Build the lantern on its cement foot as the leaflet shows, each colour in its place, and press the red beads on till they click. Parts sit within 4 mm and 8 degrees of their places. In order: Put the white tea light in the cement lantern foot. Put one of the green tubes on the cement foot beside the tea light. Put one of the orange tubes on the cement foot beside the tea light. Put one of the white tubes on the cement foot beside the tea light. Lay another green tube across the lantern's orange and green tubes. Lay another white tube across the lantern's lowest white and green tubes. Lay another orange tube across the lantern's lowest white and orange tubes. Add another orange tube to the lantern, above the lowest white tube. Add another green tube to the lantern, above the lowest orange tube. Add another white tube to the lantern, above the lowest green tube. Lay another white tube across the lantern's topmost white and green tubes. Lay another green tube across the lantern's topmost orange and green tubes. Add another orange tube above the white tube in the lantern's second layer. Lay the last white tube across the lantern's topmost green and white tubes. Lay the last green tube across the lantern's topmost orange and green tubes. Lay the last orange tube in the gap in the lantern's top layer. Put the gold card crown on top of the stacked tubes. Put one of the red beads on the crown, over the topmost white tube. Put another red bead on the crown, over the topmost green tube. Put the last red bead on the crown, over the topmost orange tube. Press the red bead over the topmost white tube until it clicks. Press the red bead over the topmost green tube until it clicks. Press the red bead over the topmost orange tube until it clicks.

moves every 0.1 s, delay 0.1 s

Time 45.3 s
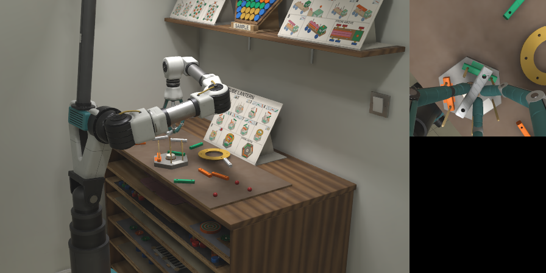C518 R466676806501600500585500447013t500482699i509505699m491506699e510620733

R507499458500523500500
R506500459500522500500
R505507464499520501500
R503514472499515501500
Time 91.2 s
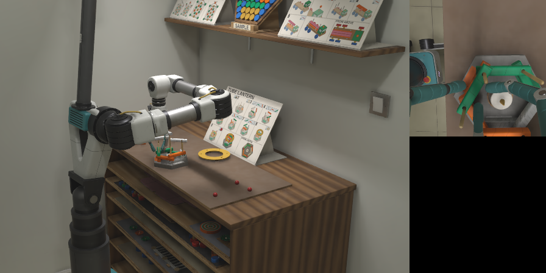C518 R450693796500600500600500509034t500473699i519511699m481511699e511625733

R499455501e495474497
R499462501e496479497
R499476500
R498488500
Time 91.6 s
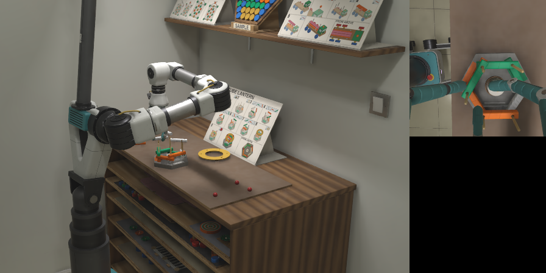C518 R450679797500600500600500509037t500474699i521512700m478513700e510617732

hold
hold
hold
hold
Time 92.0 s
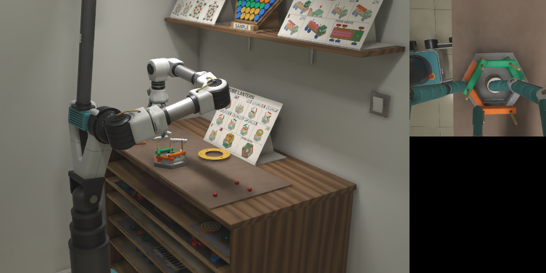C518 R450676797500600500600500509037t500474699i521512700m478513700e509615732

B500506500
B500516500
B499529500
B499541500
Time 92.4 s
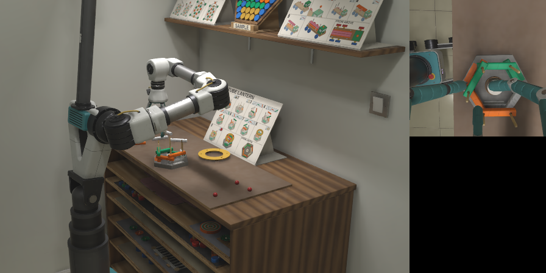C518 R448676799499600501600501509037t500474699i521512700m478513700e508615735

B498551500
B498558500
B498562500
B499565499
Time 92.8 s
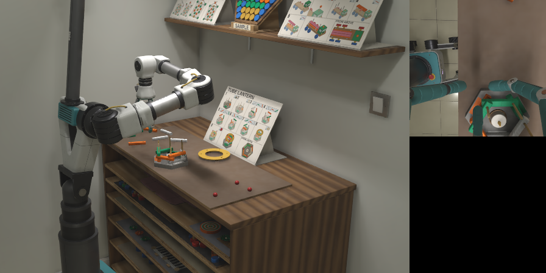C518 R432676817500600500600500509037t500474699i521512700m478513700e493615752

B498565499
B498564500
B498561500
B499555500
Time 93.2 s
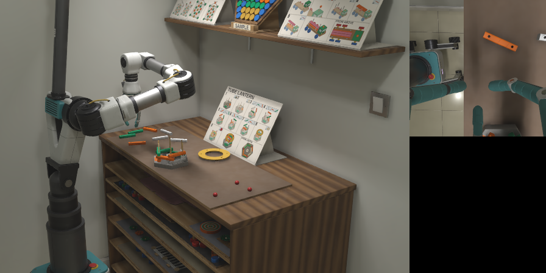C518 R414676837500600500600500509037t500474699i521512700m478513700e475615771

B499547500
B499537500
B499526500
B499514500
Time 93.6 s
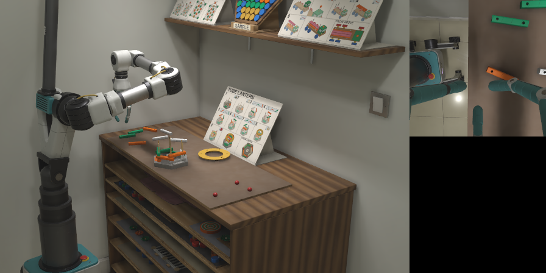C518 R401676852500600500600500509037t500474699i521512700m478513700e462616785

hold
hold
hold
hold
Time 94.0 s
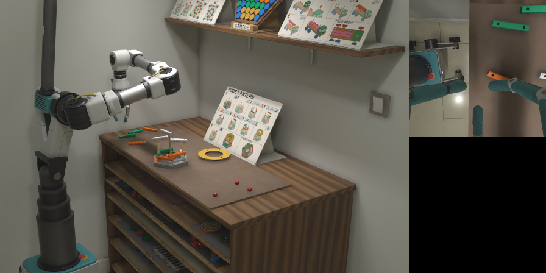C518 R401676852500600500600500508037t500474699i521512700m478513700e460616787

hold
R507503506500507500500 B500500500
R516507512500514500500
R524511516500520500500
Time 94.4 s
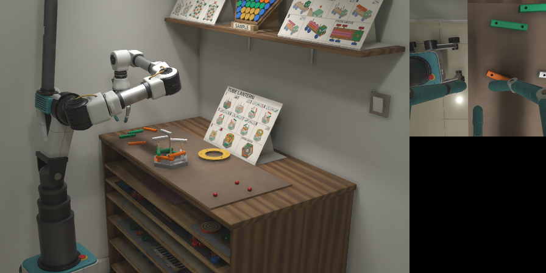C518 R402677853500600500600500505037t500474699i521512700m478513700e460616788

R527513517500523499500
R527513518500524499500
R527512518500524499500
R528512518500523500500
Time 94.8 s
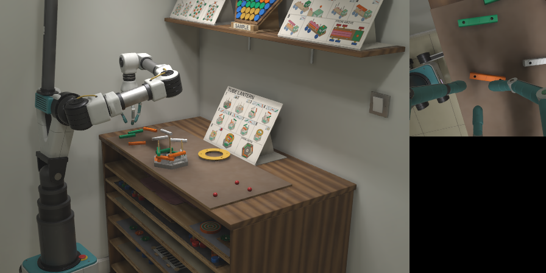C518 R411681859500600500598500478037t500474699i521512700m478513700e461618787

R528512518500523500500
R528513518500523500500
R528513518500524499500
R528513518501524499500
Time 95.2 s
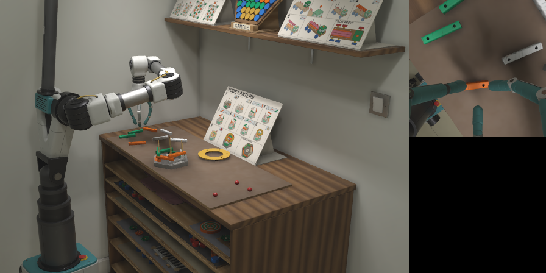C518 R421686865499600499588500453037t500474699i521512700m478513700e462620787

R528512518501524499500
R528512518501523499500
R528512518500523499500e498504506
R528513518500523499500
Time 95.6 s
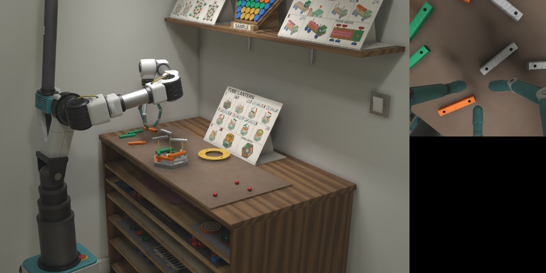C518 R431690871500600500572500430037t500474699i521512700m478513700e462623788

R527516518500523499500
R523522515501520500500
R518527512501516500500
R510521507
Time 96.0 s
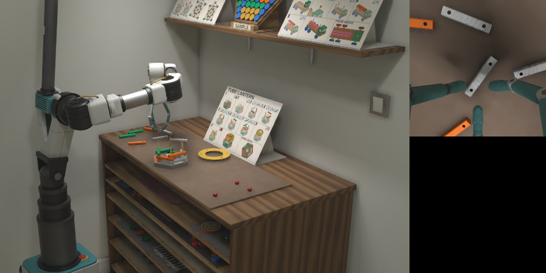C518 R440697877500600499552500414037t500474699i521512700m478513700e461625790

R504510503500504499500
R500502501500501499500
hold
hold
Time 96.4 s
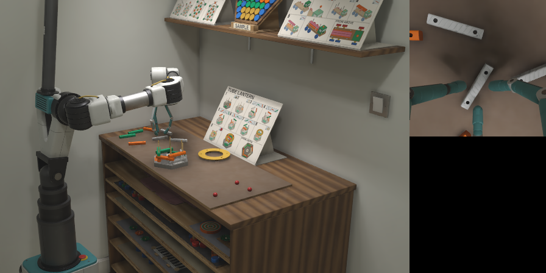C518 R442701878500600500547500412037t500474699i521512700m478513700e461628791

R499506499t500504500i496497500m505497500
R499512499
R499516498t500504500i495497500m505497500
R499515499500501500500t500504500i495498500m505497500
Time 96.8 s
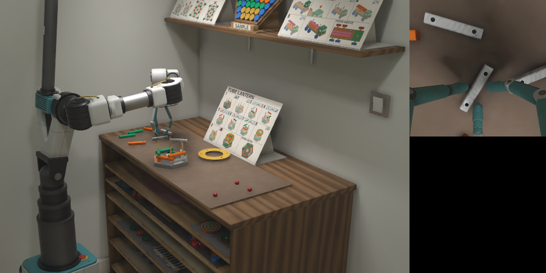C518 R442704878500600500547500411029t500478699i518510700m483510700e461629791

R499512499t500504500i495498500m505497500
R499507499t500504500i495498500m505497500
R499503500t500499500i496497500m505497500
Rt500499500i496497500m500499500
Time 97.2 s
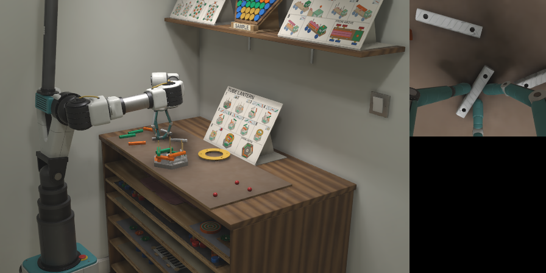C518 R443708878500600500546500411018t500482699i512508700m489507700e461631791

Ri495497500
Ri495497500
Ri495496500
R499496500i495496499
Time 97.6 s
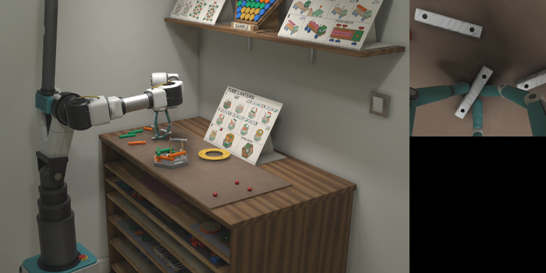C518 R443708878500600500546500411016t500480700i508506700m488506700e461631791

R499484499t500503499i496496497m504498498
R500469495500502500500t500506498i494495496m508496497
R505461479500508500500
R511461461500514500500
